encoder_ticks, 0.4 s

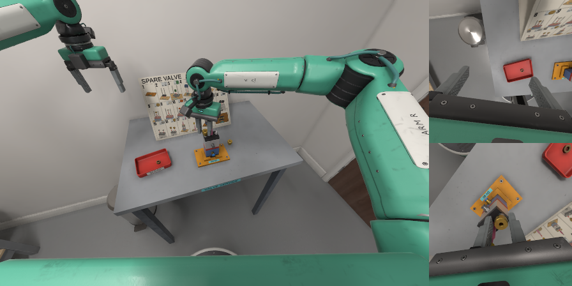R joints 105 14 -98 93 -76 85 -84, 552 32 164, 0 0 -100, 31 95 0, 28. L joints 124 50 -109 83 110 -100 31, 625 378 302, 0 0 -100, 0 -100 0, 110. Torso joints 588. Camera 136 1 530, 69 -1 -72, -1 -100 0
3246,2206,938,3110,1186,3017,1093,28,3455,2621,807,2991,3298,911,2398,110,588

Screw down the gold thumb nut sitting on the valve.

3257,2199,924,3105,1198,3008,1323,16,3455,2621,807,2991,3298,911,2398,110,588
